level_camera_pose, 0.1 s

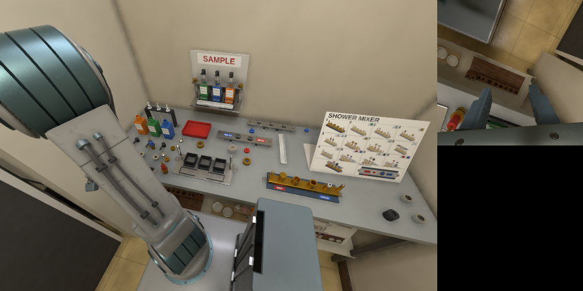R -378 582 311, 0 100 0, -96 0 -27, 48. Base. Head -77 49. Camera 736, 0 75 66, 100 0 0
R406646328500600500404500473048 B500500500 E500500

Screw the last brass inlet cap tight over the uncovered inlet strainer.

B486500470
